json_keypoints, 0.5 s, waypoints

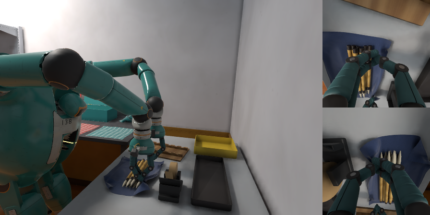R 478 -105 47, 2 0 -100, -100 3 -2, 0, tips 0 0 144, 12 -2 145, -12 -4 144. L 490 87 48, 4 0 -100, 100 -2 4, 0, tips 0 3 143, 12 -2 146, -12 0 145. Base. Camera 640 -789 420, -15 98 -17, 99 15 5
{"right": {"points": [475.0, -105.3, 166.8, 487.6, -105.7, 47.0, 467.6, -105.1, 46.6], "thumb": [0.0, 0.3, 143.9], "index": [11.5, -2.1, 145.1], "middle": [-11.5, -3.8, 144.2]}, "left": {"points": [485.7, 86.4, 167.7, 500.4, 86.3, 48.2, 480.5, 86.8, 47.4], "thumb": [0.0, 2.7, 143.2], "index": [11.5, -2.4, 146.0], "middle": [-11.5, -0.3, 145.0]}, "base": [0.0, 0.0, 0.000]}

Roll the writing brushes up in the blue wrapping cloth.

{"right": {"points": [475.0, -105.3, 166.2, 487.5, -105.6, 46.4, 467.5, -105.0, 46.0], "thumb": [0.0, 17.3, 132.9], "index": [11.5, -14.6, 137.5], "middle": [-11.5, -14.4, 138.0]}, "left": {"points": [510.3, 82.4, 159.7, 536.9, 82.4, 39.8, 484.6, 83.7, 39.6], "thumb": [0.0, 24.8, 145.1], "index": [11.5, -23.1, 147.0], "middle": [-11.5, -24.0, 147.2]}, "base": [-0.1, 0.0, 0.000]}
